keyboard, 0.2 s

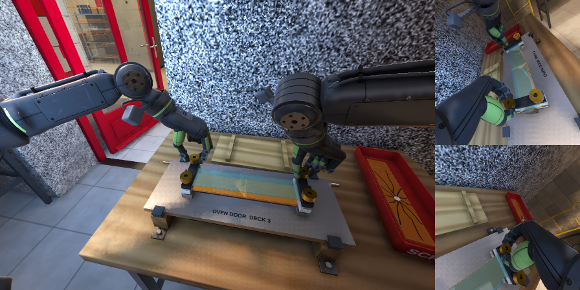R 205 300 300, -1 100 0, 92 1 39, 18, tips 11 30 123, 23 63 125, 6 63 125, -10 41 57, -22 41 51. L -62 301 352, -1 100 0, -100 -1 -9, 18, tips 15 -30 124, 24 -64 125, 5 -61 125, -9 -41 57, -21 -40 52. Base. Camera 430, 0 60 80, 100 0 0

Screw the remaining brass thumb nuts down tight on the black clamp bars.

R> e24 x15 middle 0 -1 0 ring -1 1 -1 little 0 1 -1 L> e23 x15 little 0 -1 -1
